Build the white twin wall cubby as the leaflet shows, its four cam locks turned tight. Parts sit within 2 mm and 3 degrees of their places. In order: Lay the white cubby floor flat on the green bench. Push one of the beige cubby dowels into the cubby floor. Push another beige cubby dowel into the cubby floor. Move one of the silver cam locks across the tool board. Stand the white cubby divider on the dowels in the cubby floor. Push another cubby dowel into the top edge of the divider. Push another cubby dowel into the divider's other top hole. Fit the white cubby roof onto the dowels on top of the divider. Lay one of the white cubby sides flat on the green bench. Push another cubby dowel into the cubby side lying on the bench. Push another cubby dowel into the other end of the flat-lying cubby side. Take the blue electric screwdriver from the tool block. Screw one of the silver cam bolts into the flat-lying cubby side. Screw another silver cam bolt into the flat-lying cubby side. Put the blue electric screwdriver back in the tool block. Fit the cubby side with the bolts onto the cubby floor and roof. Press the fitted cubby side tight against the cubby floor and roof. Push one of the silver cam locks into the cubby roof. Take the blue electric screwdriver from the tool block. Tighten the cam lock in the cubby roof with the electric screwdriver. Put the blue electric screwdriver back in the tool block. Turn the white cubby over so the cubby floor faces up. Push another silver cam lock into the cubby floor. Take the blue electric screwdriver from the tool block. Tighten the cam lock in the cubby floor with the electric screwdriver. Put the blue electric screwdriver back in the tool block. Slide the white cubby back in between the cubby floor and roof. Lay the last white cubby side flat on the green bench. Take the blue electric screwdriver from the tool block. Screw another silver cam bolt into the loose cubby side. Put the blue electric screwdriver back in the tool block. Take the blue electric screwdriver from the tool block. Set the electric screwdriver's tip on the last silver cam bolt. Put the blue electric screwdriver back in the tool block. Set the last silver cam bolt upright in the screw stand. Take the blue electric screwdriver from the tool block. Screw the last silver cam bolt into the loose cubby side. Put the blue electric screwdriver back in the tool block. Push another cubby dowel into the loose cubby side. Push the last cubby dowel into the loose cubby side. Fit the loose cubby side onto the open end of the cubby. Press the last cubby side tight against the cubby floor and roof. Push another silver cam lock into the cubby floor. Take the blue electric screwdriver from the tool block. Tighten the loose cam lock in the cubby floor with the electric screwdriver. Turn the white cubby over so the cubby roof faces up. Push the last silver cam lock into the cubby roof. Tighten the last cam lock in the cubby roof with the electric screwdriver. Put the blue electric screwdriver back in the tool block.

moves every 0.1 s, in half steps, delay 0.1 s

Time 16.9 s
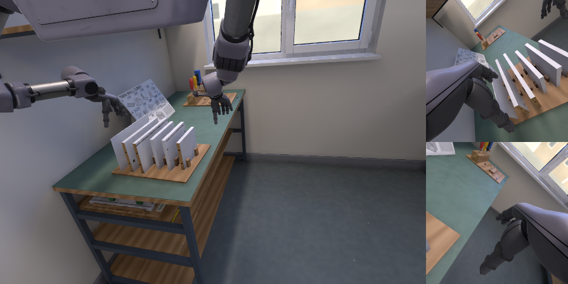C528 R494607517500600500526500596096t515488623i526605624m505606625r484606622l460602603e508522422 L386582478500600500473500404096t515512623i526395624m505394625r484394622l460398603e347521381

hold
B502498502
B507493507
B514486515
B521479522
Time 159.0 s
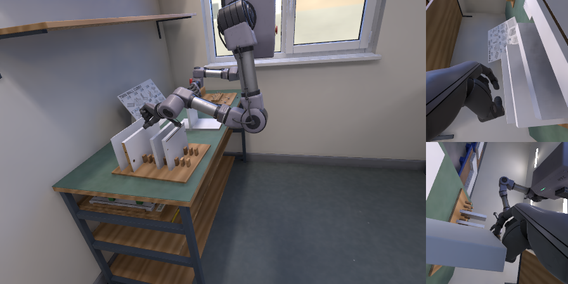C528 R448604592432531433562475426000t516536608i521554609m505544567r488541560l473539554e539579621 L409597492418557500515521403006t516469608i522438610m505457574r489460566l473462559e528587455

Rt500499500i500501500
hold
Rt500498500i500502500
hold
Rt500497500i500503500
Rt500496500i501506500m500500504r500499503l500500503
Rm500500506r500499505l500499504
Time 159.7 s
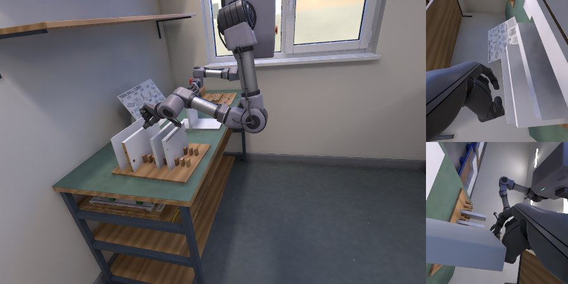C528 R448604592432531433562475426002t516534609i522557609m505544566r488541559l473539553e539579621 L409597492418557500515521403006t516469608i522438610m505457574r489460566l473462559e528587455

Rm500500506r500499506l500499505
Rm500500504
Rm500500503r500500503l500500502
hold
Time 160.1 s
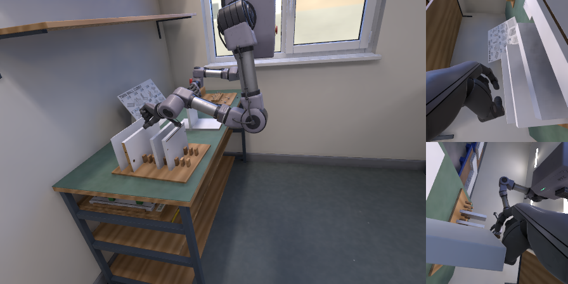C528 R448604592432531433562475426007t516531609i522561609m505543573r489540565l473538559e539579621 L409597492418557500515521403006t516469608i522438610m505457574r489460566l473462559e528587455

Rl500500501
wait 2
R500482500
R500466500501500498500
R497466503505500493500
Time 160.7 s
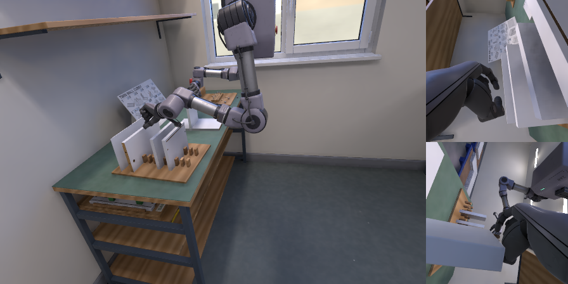C528 R448601592432531433562475426007t516531609i522561609m505544574r489540566l473538560e540578623 L409597492418557500515521403006t516469608i522438610m505457574r489460566l473462559e528587455

R493474506511500489500
R489484506517500485500
R485492509522500479500
R486498507520500478500
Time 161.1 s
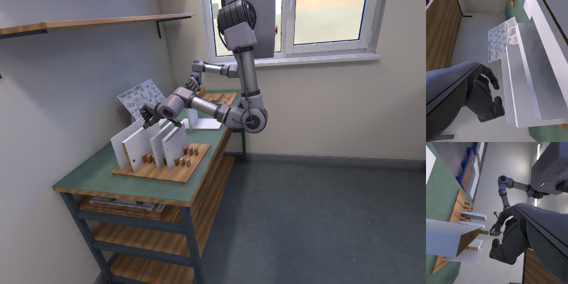C528 R446597593436544437560477423007t516531609i522561609m505544574r489540566l473538560e537577624 L409597492418557500515521403006t516469608i522438610m505457574r489460566l473462559e528587455

R489502506517500481500
R494510504512500488500
R497516501
R500518500
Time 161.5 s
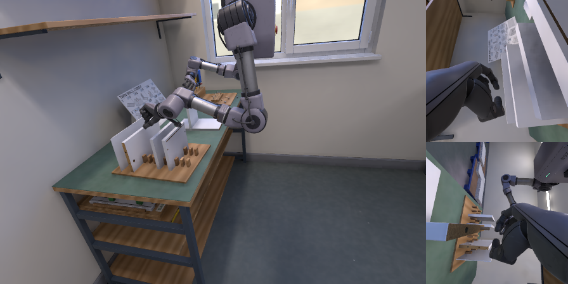C528 R445599595442557442557479421007t516531609i522561609m505544574r489540566l473538560e534578622 L409597492418557500515521403006t516469608i522438610m505457574r489460566l473462559e528587455

R503516499
R503514499
R502516501i500501501
R504520502
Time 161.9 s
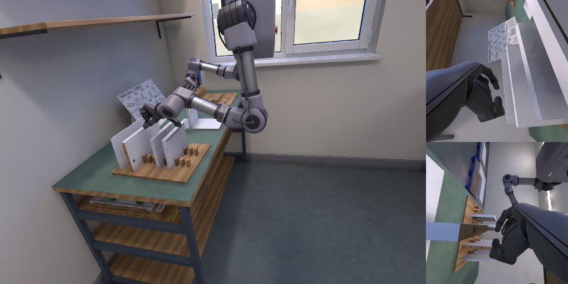C528 R445602595442557442557479421007t516531609i522561609m505544574r489540566l473538560e534579621 L409597492418557500515521403006t516469608i522438610m505457574r489460566l473462559e528587455

R504522500
R504524500
R506524500
R506526500i500501502
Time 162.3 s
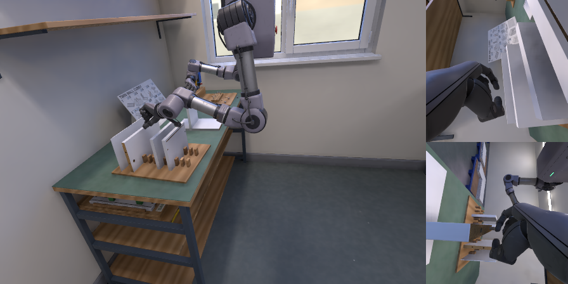C528 R445604595442557442557478421007t516531609i522562609m505544574r489540566l473538560e533579620 L409597492418557500515521403006t516469608i522438610m505457574r489460566l473462559e528587455

R507528499
hold
Ri500500504
hold
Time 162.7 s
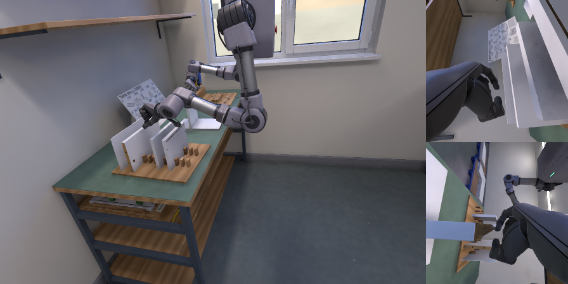C528 R444604594442557442557478421007t516531609i522562608m505544574r489540566l473538560e533579619 L408597493418557500515521404006t516469608i522438610m505457574r489460566l473462559e528587455

Ri500500505
hold
R506516500
R504504502i500501505
R502490501
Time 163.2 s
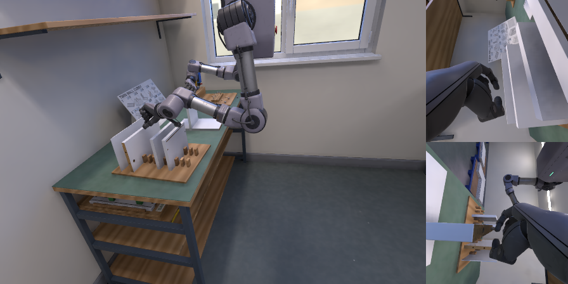C528 R445604595442558442557478421007t516531609i522562610m505544574r489540566l473538560e533579620 L409597492418557500515521403006t516469608i522438610m505457574r489460566l473462559e528588455

R500474500
R498460499i500500499
R498458499i500499497
R500470500
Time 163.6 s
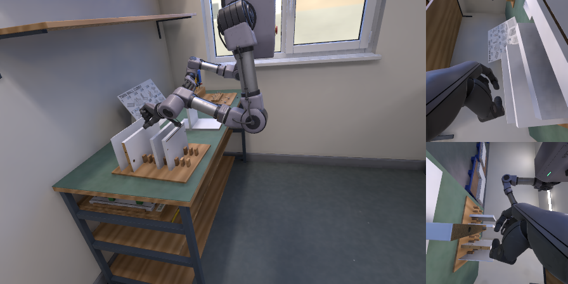C528 R445597595442558443557479421007t516531609i522562611m505544574r489540566l473538560e534578623 L409597492418557500515521403006t516469608i522438610m505457574r489460566l473462559e528588455

R500484500i500500498
R500494500
hold
hold
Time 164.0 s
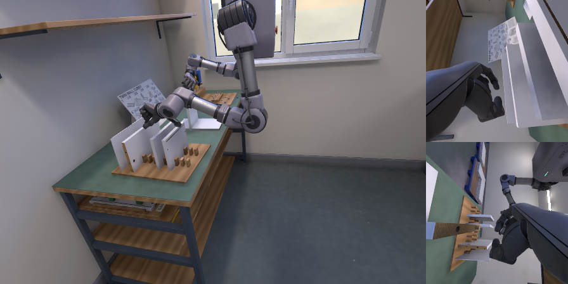C528 R445595595442557442557479421007t516531609i522562610m505544574r489540566l473538560e534577624 L409597492418557500515521403006t516469608i522438610m505457574r489460566l473462559e528588455

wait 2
B499497502
B498487509
B496474519
B495460529
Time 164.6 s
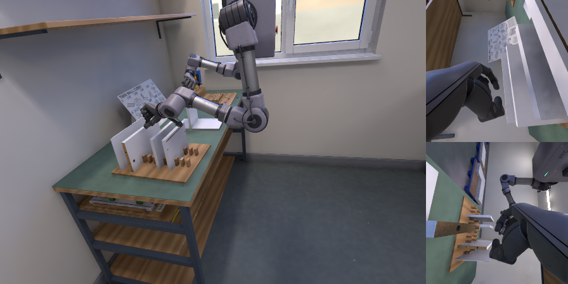C528 R445595596443557441559479422007t516531609i522562610m505544574r489540566l473538560e533577628 L412597493418557498518521404006t516469608i522438610m505457574r489460566l473462559e532587459

B494449537
B494442542
B493437545
B493438544
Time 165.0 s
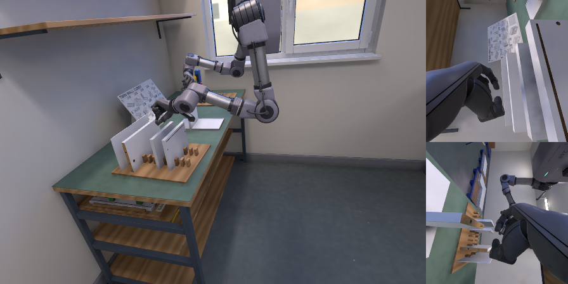C528 R444595608451557434568479430007t516531609i522562610m505544574r489540566l473538560e528577649 L424597501419557488529521407006t516469608i522438610m505457574r489460566l473462559e548587481

B494445539
B495454533
B495463527
B497477518
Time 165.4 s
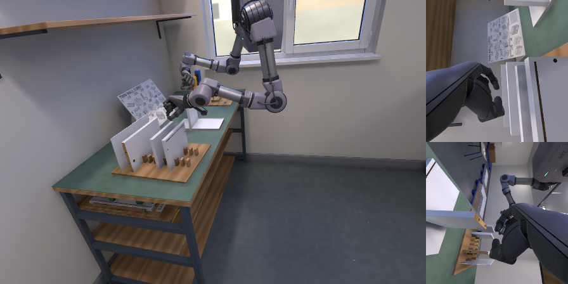C528 R443595618458557430575479438007t516531609i522562610m505544574r489540566l473538560e522577668 L434597510421557480539522410006t516469608i522438610m505457574r489460566l473462559e559587502

B499491507
hold
hold
hold
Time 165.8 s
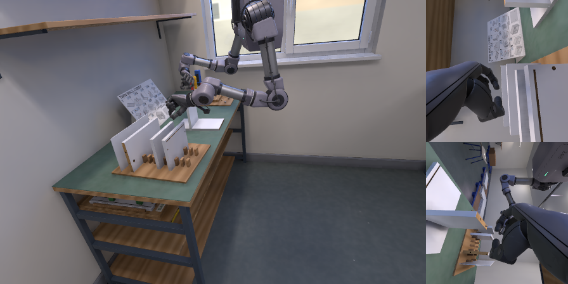C528 R443595618459557429576479439007t516531609i522562610m505544574r489540566l473538560e521577669 L435597510421557478540521411006t516469608i522438610m505457574r489460566l473462559e560587505

hold
hold
hold
R522510535505506493500t500498500i500502500
R543520570512512486500
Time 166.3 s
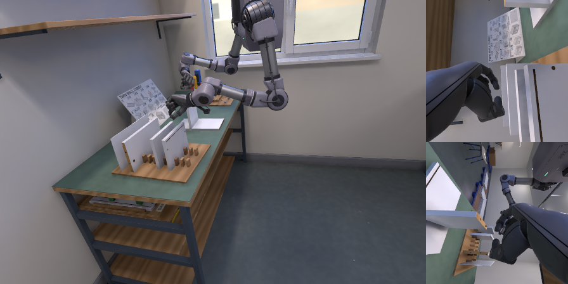C528 R443595619459557429576479438007t516531609i522562610m505544574r489540566l473538560e523576672 L435597510421557478540521411006t516469608i522438610m505457574r489460566l473462559e560587505

R555526588516514483500
R550524583513512484500
R550524583513512484500
R551526586514514482500
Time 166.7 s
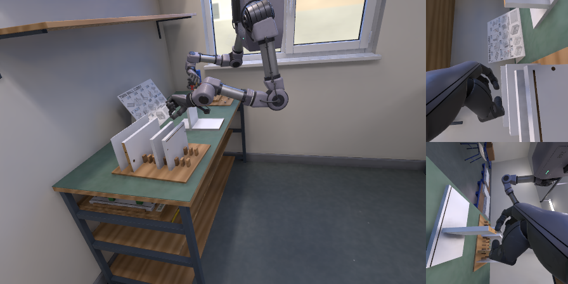C528 R454601637460570440566477429010t516529609i522564610m505544574r489540566l473538560e535564691 L435597510421557479540521411006t516469608i522438610m505457574r489460566l473462559e560587505

R552524584514514482500
R550524583513514484500
R550526583515514485500
R550526583516514483500
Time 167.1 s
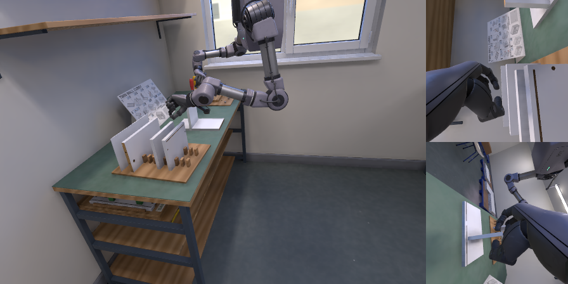C528 R465606656463580452556478420010t516529609i522564610m505544574r489540566l473538560e543546704 L435597510421557479540521411006t516469608i522438610m505457574r489460566l473462559e560587505

R550526583514512482500
R550524583514512482500
R550524583514514482500
R552526584516514483500
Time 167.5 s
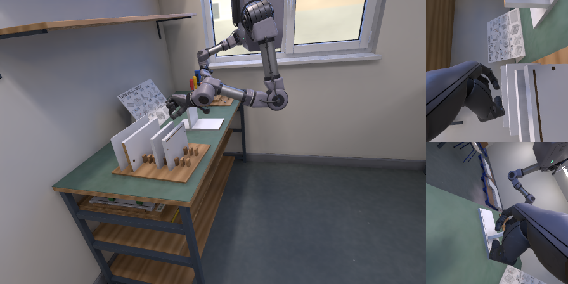C528 R476612674470589465545480413010t516529609i522564610m505544574r489540566l473538560e544530711 L435597510421557479540521411006t516469608i522438610m505457574r489460566l473462559e560587505

R550526583515512485500
R550526583514512482500
R550526583514514482500
R549526581516514483500
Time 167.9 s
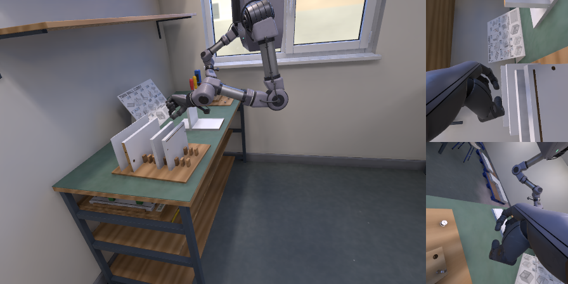C528 R487618693479595477533485407010t516529609i522564610m505544574r489540566l473538560e543521714 L435597510421557479540521411006t516469608i522438610m505457574r489460566l473462559e560587505

R548526583516514483500
R548526583516512483500
R548526583513512484500
R547528580513514484500
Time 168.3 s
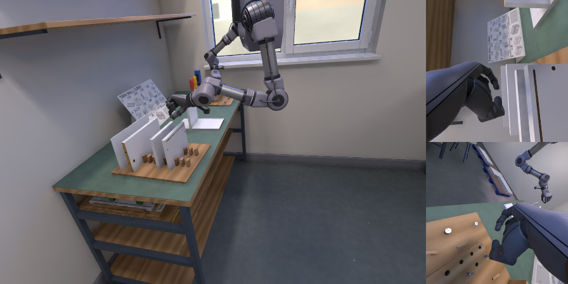C528 R497624712489599489522492403010t516529609i522564610m505544574r489540566l473538560e545523713 L435597510421557478540521411006t516469608i522438610m505457574r489460566l473462559e560587505

R543536574515512485500
R536544565514510486500
R523558540508506490500
R510566517
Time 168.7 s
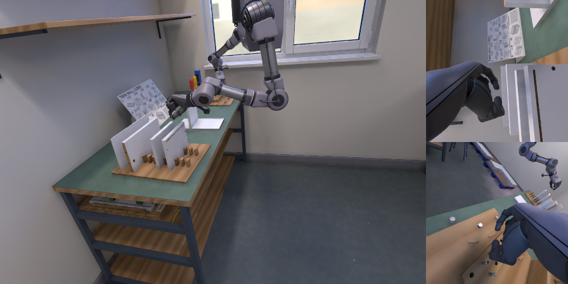C528 R507632727499600499513499401010t516529609i522564610m505544574r489540566l473538560e547538708 L435597510421557478540521411006t516469608i522438610m505457574r489460566l473462559e560587505

R501554503503500499500
R499530502503500499500
R498514504
hold
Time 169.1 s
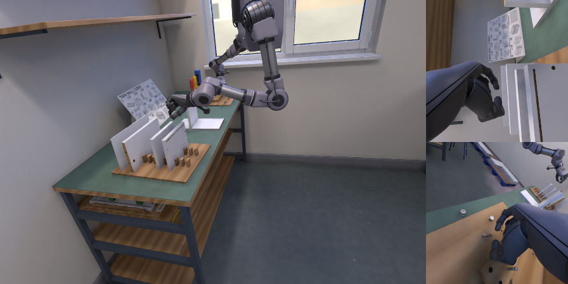C528 R508641729500600500512500401010t516529609i522564610m505544574r489540566l473538560e543548703 L435597510421557478540521411006t516469608i522438610m505457574r489460566l473462559e560587505

hold
hold
hold
R502510490
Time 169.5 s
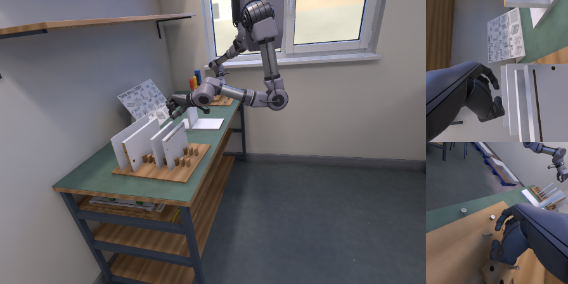C528 R507642729500600500513500401010t516529609i522564610m505544574r489540566l473538560e543548703 L435597510421557478540521411006t516469608i522438610m505457574r489460566l473462559e560587505

R504522480
R505526476500502500500
R503524482
R501522492
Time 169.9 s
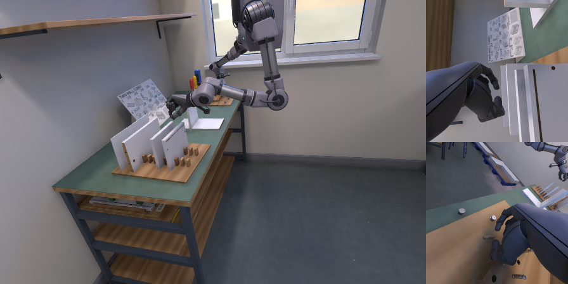C528 R508647725500600500512500401010t516529609i522564610m505544574r489540566l473538560e545551701 L435597510421557478540521411006t516469608i522438610m505457574r489460566l473462559e560587505

R499520497
R498518499
R500516500
R500512500
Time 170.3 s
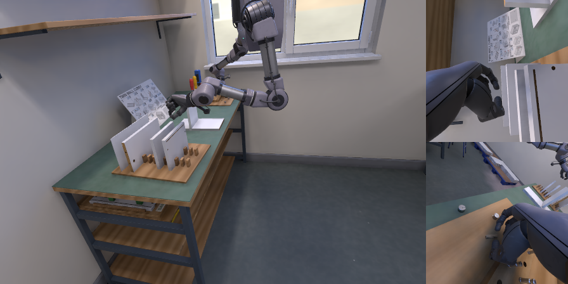C528 R508651724500600500512500401010t516529609i522564610m505544574r489540566l473538560e542555698 L435597510421557478540521411006t516469608i522438610m505457574r489460566l473462559e560587505

hold
R501502498
hold
hold
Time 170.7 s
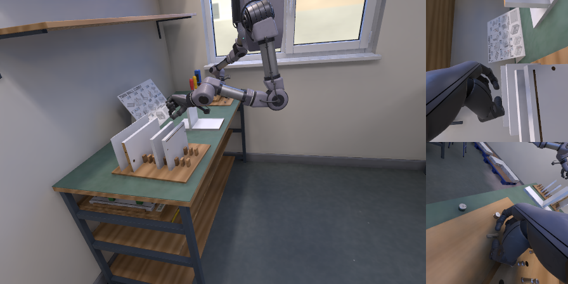C528 R508651724500600500512500401010t516529608i522564609m505544574r489540566l473538560e542555698 L435597510421557478540521411006t516469608i522438610m505457574r489460566l473462559e560587505

Rt500503500i500499500
Rt500506500i500496500
hold
Ri500496500
Ri500496500
Ri500496500
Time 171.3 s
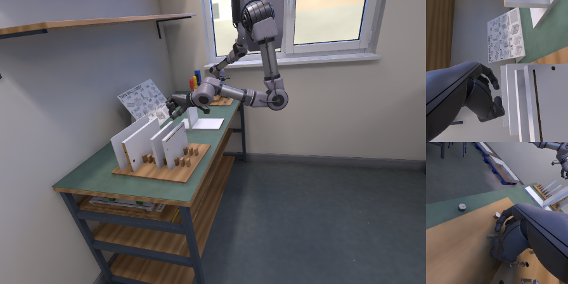C528 R508651724500600500512500401003t516534608i522560609m505544574r489540566l473538560e542555698 L435597510421557478540521411006t516469608i522438610m505457574r489460566l473462559e560587505

Rt500502500i500496500
Rt500503500i500496500
Ri500496500
Rt500503500i500496500
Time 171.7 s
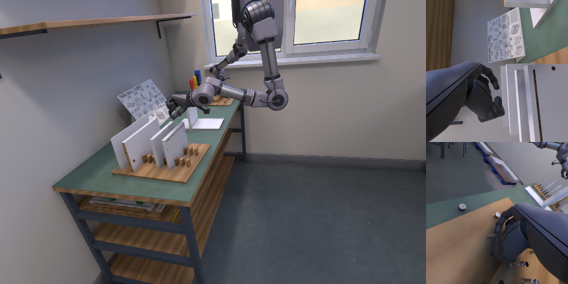C528 R508651724500600500512500401000t516536608i522556609m505544574r489540566l473538560e542555698 L435597510421557478540521411006t516469608i522438610m505457574r489460566l473462559e560587505

Rt500499500i500499500
Rt500502499i500498499m500500499r500500499l500500499
Rt501505497i500495496m500500497r500500497l500500497
Rt501508497i500494496
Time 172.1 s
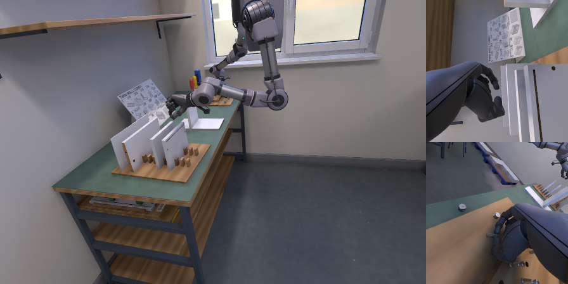C528 R508651724500600500512500401000t516536608i522554609m505544574r489540566l473538559e542555698 L435597510421557478540521411006t516469608i522438610m505457574r489460566l473462559e560587505

Rt501507497m500500497r500500497
Ri500494497m500500497r500500497l500500498
Rm500500497l500500498
Rt501506498i500493497m500500497r500500497l500500498
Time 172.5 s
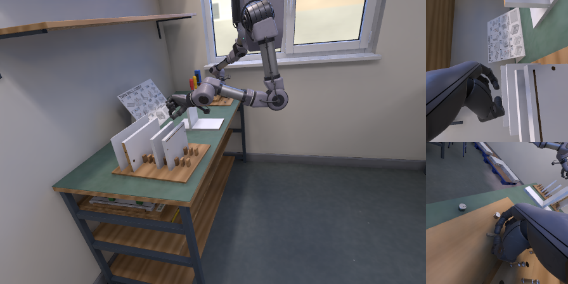C528 R508651724500600500512500401000t516538607i522554609m505544570r489540561l473538556e542555698 L435597510421557478540521411006t516469608i522438610m505457574r489460566l473462559e560587505

Rm500500497r500501497l500500498
R500498500
R500488500t501507497m500500497r500501497l500501498
R500474500i499492495m500500497r500501498l500501498
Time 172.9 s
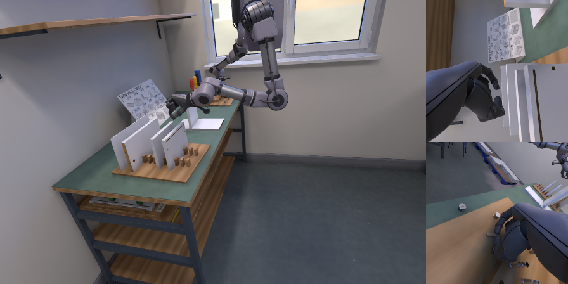C528 R508651724500600500512500401000t515538607i521554609m505544566r488541558l473538554e543554699 L435597510421557478540521411006t516469608i522438610m505457574r489460566l473462559e560588505

R501464503
R500464500
R498474499m500501499r500501499l500501499
R501486498
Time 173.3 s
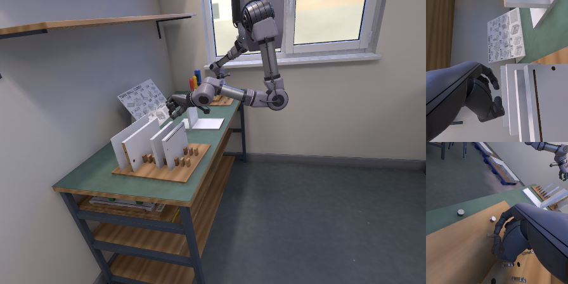C528 R508644724500600500512500401000t515538607i521553609m505544564r488542557l473539552e547547704 L435597510421557478540521411006t516469608i522438610m505457574r489460566l473462559e560587505

R501494498
hold
hold
hold
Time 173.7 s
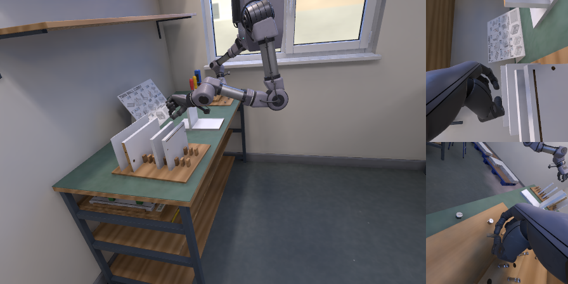C528 R508642724500600500512500401000t515538607i521553609m505545563r488543556l472540551e548546704 L435597510421557478540521411006t516469608i522438610m505457574r489460566l473462559e560587505

hold
R482484465496496509500
R464468429491494518500
R460462414487492521500
R459462410485492520500
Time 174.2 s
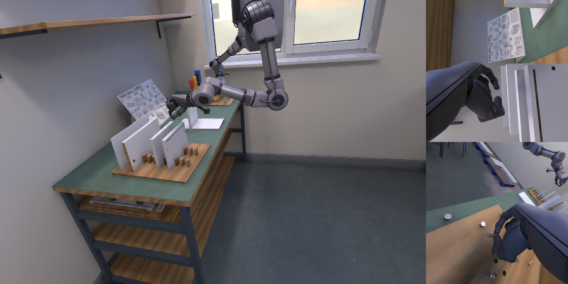C528 R503638715492600496515497401000t515538607i521553609m505545563r488543556l472540551e551536709 L435597510421557478540521411006t516469608i522438610m505457574r489460566l473462559e560587505

R458462407485492520500
R458462409485492520500
R457462411485492520500
R458464413485492520500
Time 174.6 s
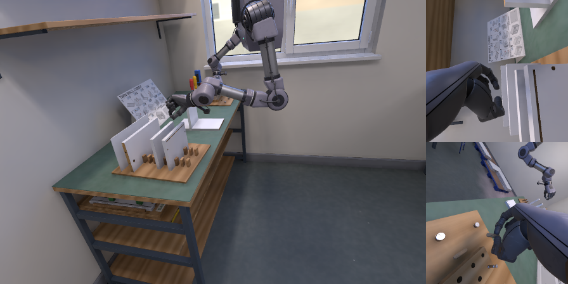C528 R494630695479597486522490403000t515538607i521553609m505545563r488543556l472540551e549526712 L435597510421557478540521411006t516469608i522438610m505457574r489460566l473462559e560587505

R457462411485492522500
R457462411485492522500
R458464413485492520500
R457464411485492520500
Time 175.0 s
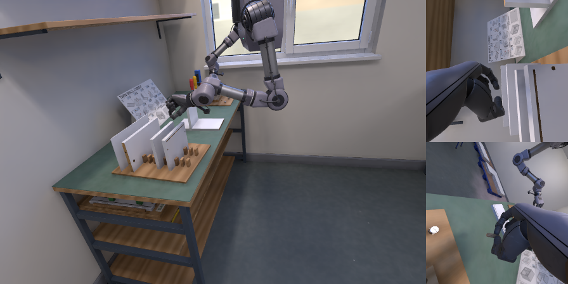C528 R484622675466590474530484406000t515538607i521553609m505545563r488543556l472540551e547525713 L435597510421557478540521411006t516469608i522438610m505457574r489460566l473462559e560588505

R458464413487492521500
R457464411487492521500
R457464411487492521500
R458466413485492520500
